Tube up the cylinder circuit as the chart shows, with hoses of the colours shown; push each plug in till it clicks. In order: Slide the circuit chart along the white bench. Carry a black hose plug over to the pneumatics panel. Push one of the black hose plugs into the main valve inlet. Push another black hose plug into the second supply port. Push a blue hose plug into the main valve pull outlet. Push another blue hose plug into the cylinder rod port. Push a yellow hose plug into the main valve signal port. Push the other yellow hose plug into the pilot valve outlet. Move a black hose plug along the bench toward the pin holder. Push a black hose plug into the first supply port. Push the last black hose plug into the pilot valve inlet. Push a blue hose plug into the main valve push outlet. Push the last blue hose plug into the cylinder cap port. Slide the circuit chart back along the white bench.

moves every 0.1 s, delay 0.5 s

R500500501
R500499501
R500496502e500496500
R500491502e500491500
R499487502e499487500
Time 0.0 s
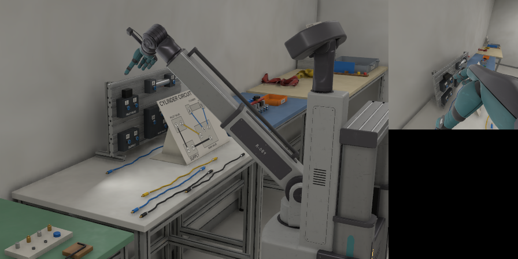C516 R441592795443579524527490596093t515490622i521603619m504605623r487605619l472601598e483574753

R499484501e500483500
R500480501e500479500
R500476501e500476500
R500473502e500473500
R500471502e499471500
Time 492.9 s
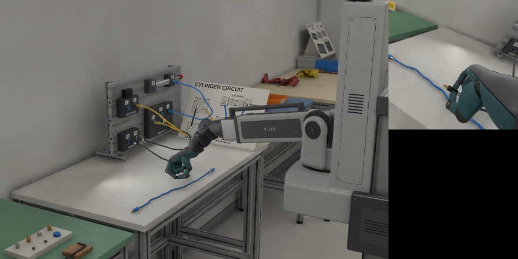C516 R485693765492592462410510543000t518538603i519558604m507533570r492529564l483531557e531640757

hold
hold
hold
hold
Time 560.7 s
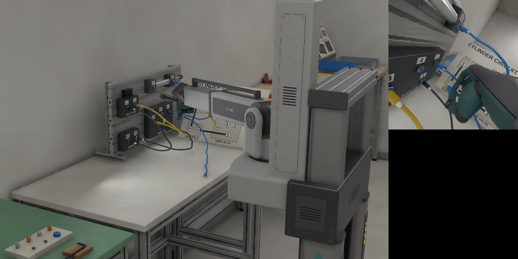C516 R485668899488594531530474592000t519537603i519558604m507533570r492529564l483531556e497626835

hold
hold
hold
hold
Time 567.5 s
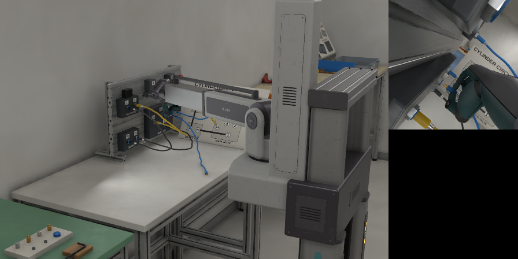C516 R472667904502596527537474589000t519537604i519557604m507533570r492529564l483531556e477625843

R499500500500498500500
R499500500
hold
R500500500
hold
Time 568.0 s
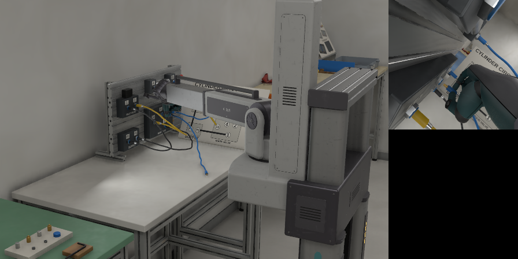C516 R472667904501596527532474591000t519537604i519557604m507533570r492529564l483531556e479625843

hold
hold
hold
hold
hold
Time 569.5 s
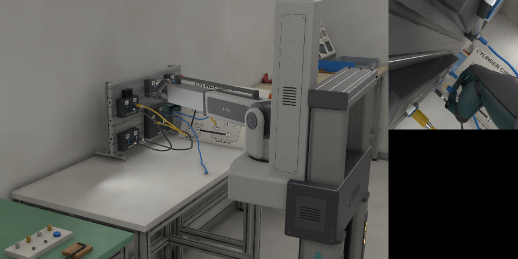C516 R472668904501596527531474592000t519537604i519557604m507533570r492529564l483531556e479625843

hold
hold
hold
hold
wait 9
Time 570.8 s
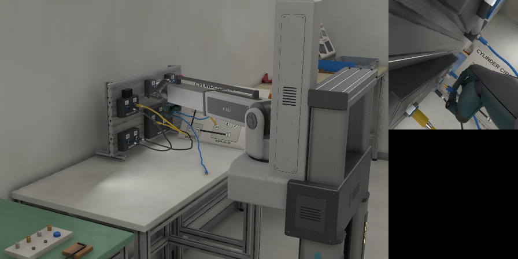C516 R472668904501596527531474592000t518537604i519557604m507533570r492529564l483531556e479625843

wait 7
R498500500500502500500
R498500500500504500500
R497499500500504500500
R497499500500503500500
R498500500500502500500
hold
hold
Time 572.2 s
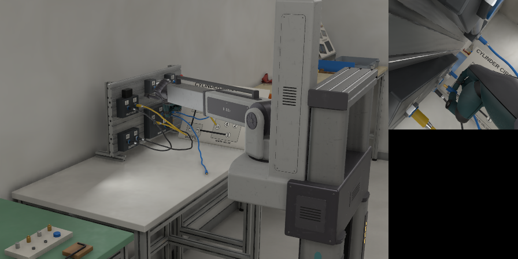C516 R472668904501596527532474591000t518537604i519557604m507533570r492529564l483531556e479625843

hold
hold
hold
hold
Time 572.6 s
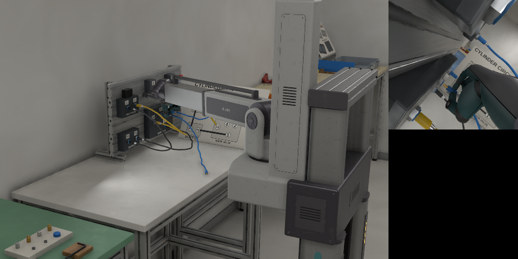C516 R471667904502596527536474590000t518537604i519557604m507533570r492529564l483531556e477625843

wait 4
R500500501
R499500502
R498500501
R497499501
hold
R498500501
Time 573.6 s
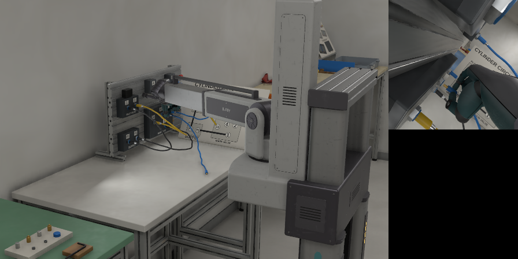C516 R471667904502596527536474590000t518537604i519557604m507533570r492529564l483531556e476625843

R498500501
hold
R498500500
hold
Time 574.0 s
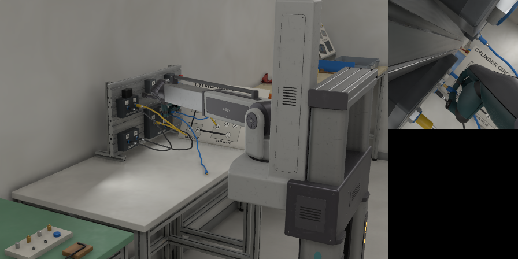C516 R471667905502596527536474590000t518537604i519557604m507533570r492529564l483531556e476625844

hold
Rt500509494i502490495
Rt500510492i502489493
Rt501512491i503487492
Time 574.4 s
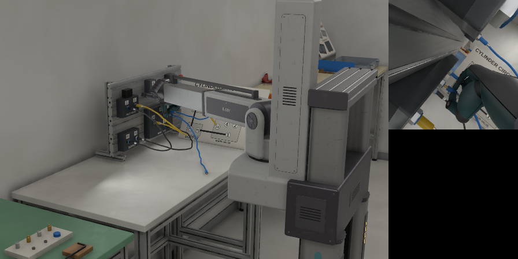C516 R470667905502596527536474590000t518537604i519557604m507533570r492529564l483531556e476625844

Rt501514490i502486490
Rt501515489i501485489
Rt501516488i503484489
hold
hold
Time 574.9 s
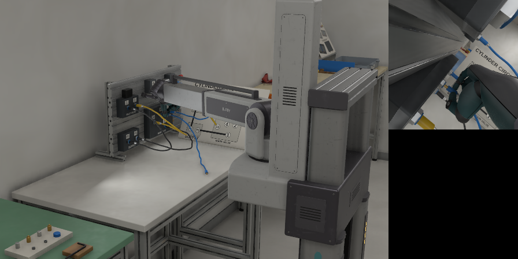C516 R470667905502596527536474590000t518537604i520557604m507533570r492529564l483531556e475625844

R499499500500501500500
R498499499500503500500
R498500499500503500500
R498500500500503500500
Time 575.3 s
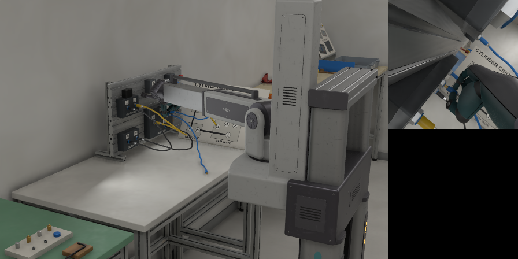C516 R470668905502596527536474590000t517538604i519557604m507533570r492529564l483531556e475625844

R498500500
R497500500
hold
R497500501
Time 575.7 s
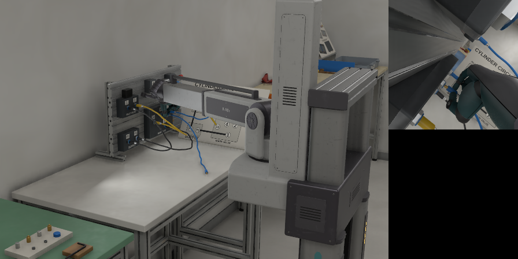C516 R470667905502596527538475589000t517538604i519557604m507533570r492529564l483531556e474625844

hold
hold
hold
hold
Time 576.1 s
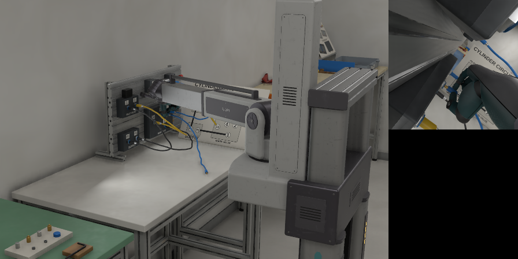C516 R470667905503596527541474588000t517538604i519557604m507533570r492529564l483531556e473625845

hold
hold
R497501500501502501500
R497501499501503502500t503516487i503485490
R497501499501503502500
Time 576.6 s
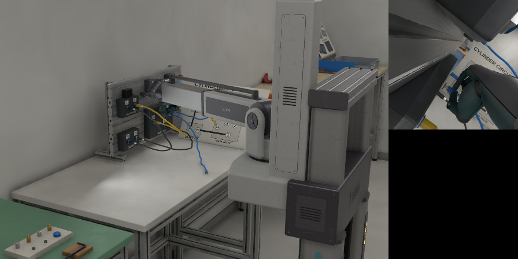C516 R470667905503596527541475588000t516538604i519557604m507533570r492529564l483531556e473625845

R497501500501503502500
R497501500
R496501500501500501500
hold
hold
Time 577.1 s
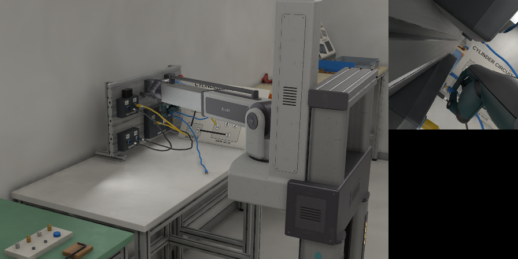C516 R470667905502596528544474586000t517538604i519557604m507533570r492529564l483531556e473625845

hold
hold
hold
hold
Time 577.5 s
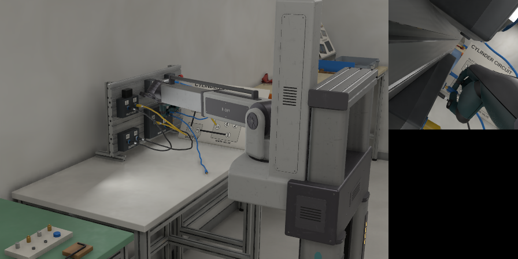C516 R469668905500596529547474585000t517538604i520557604m507533570r492529564l483531556e472625844

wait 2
R496501500501500501500
R495501500502501502500
hold
R495501501
R494501501
R494501501t504516487i503485491
R494501501
R494501501500499500500
